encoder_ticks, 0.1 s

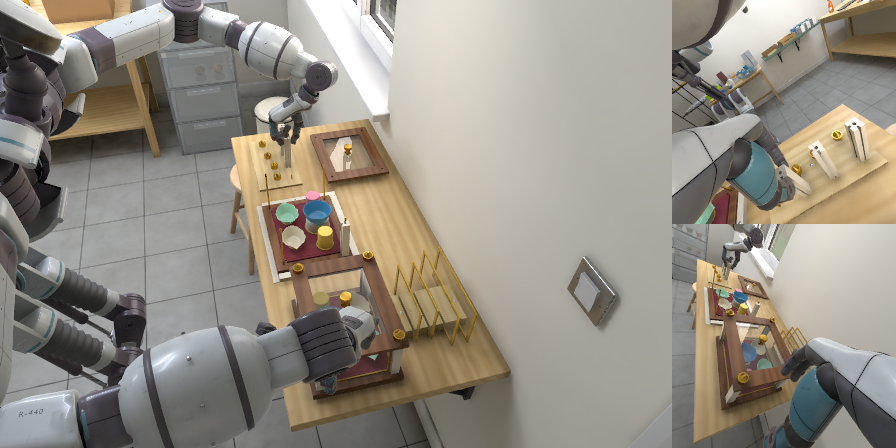R joints 115 88 -91 97 114 -61 -43, 628 -560 237, 0 -1 -100, 71 71 -1, 90, tips 21 3 153, 34 113 154, 9 113 155. L joints 115 46 -105 82 113 -105 -144, 675 328 114, 0 0 -100, 100 0 0, 7, tips 21 -37 153, 24 -75 155, 9 -54 93. Torso joints 460. Base. Camera 479 -1037 1067, 19 69 -70, 97 -25 1
3361,3049,1018,3151,3340,1358,1563,90,21,3,153,34,113,154,9,113,155,3358,2567,848,2984,3338,856,413,7,21,-37,153,24,-75,155,9,-54,93,460,0,0,2048

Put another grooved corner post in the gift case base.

3361,3049,1018,3151,3340,1358,1563,90,21,3,153,34,113,154,9,113,155,3358,2567,848,2984,3338,856,413,5,21,-39,153,24,-72,154,9,-54,93,460,0,0,2048
